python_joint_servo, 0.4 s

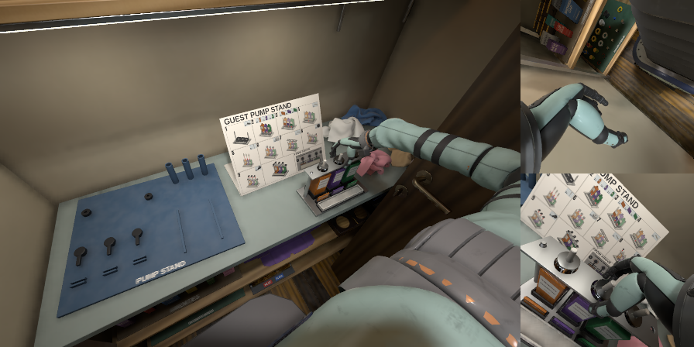R joints -15 82 0 89 104 -43 7, 379 -567 975, 2 13 -99, 100 -8 1, 47, tips 13 8 104, 20 68 105, 5 68 105. L joints -38 8 -3 85 10 -45 1, 24 325 612, -48 23 -85, -86 5 50, 39, tips 13 -4 104, 12 -75 105, 6 -36 62. Torso joints 353. Base. Head -31 46. Camera 75 -45 1483, 57 -36 -74, -52 -85 1
right.servo_j([-0.258, 1.435, 0.004, 1.562, 1.823, -0.754, 0.124])
right.gripper.move(0.047)
right.move_thumb(0.013, 0.008, 0.104)
right.move_index(0.020, 0.068, 0.105)
right.move_middle(0.005, 0.068, 0.105)
left.servo_j([-0.662, 0.134, -0.060, 1.492, 0.174, -0.778, 0.013])
left.gripper.move(0.039)
left.move_thumb(0.013, -0.004, 0.104)
left.move_index(0.012, -0.075, 0.105)
left.move_middle(0.006, -0.036, 0.062)
torso.move(0.353)
base.move(0.000, 0.000, 0.000)
head.move(-0.548, 0.803)

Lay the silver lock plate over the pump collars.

right.servo_j([-0.255, 1.430, 0.003, 1.557, 1.829, -0.757, 0.115])
right.gripper.move(0.032)
right.move_thumb(0.014, 0.022, 0.103)
right.move_index(0.020, 0.061, 0.104)
right.move_middle(0.005, 0.061, 0.103)
left.servo_j([-0.662, 0.134, -0.060, 1.491, 0.174, -0.777, 0.013])
